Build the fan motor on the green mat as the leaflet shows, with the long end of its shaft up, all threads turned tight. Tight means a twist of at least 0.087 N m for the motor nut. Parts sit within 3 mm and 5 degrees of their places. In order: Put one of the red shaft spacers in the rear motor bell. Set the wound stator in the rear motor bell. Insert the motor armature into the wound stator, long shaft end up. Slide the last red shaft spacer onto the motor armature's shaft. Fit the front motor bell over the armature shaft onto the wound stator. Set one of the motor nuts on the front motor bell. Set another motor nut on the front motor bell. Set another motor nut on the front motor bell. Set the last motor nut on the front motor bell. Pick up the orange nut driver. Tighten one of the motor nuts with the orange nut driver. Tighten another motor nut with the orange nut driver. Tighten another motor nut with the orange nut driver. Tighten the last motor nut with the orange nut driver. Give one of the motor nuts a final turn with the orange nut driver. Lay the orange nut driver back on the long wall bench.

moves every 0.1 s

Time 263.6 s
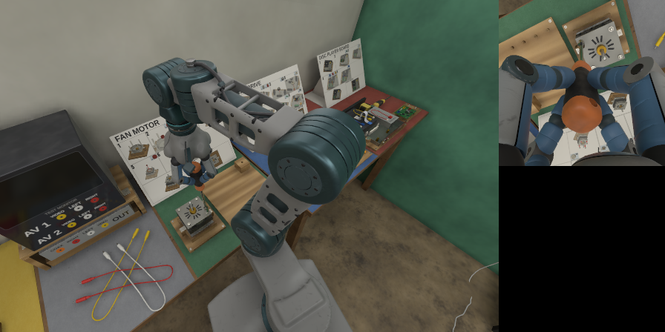C548 R464616347500600500414500550025t500477655i521500656m500522657r479500656e520552302

hold
hold
R500501501
R498503503
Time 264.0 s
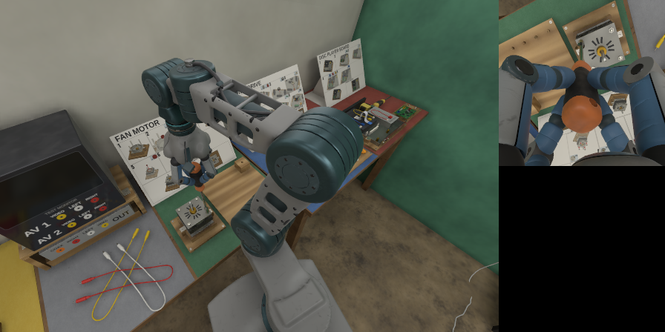C548 R464616347500600499414501551025t500477655i521500656m500522657r479500656e519552302

R499504502
R500504501
R500504500
R500504500501503500500
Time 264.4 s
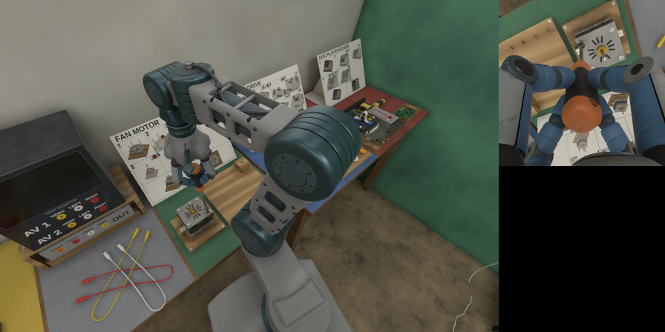C548 R463618347500600499414501551025t500477655i521500656m500522657r479500656e519552302

R500502500501519500500
R501502500500537500500i471500482m500468479r529500483
R501502500500546500500
R502502500500548500500
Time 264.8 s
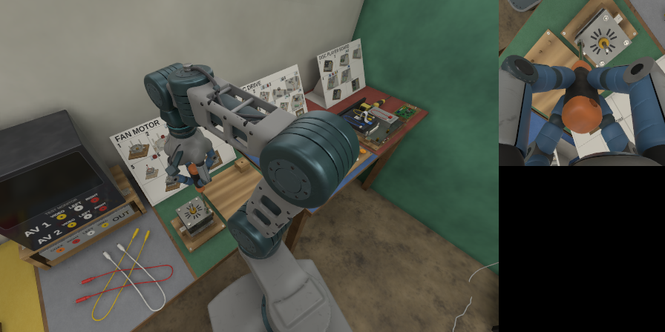C548 R463618347500600500444500583025t500477655i521500656m500522656r479500656e517552299

R502502501500548500500
R502502501500544500500
R501501500500528500500
R500500500500511500500
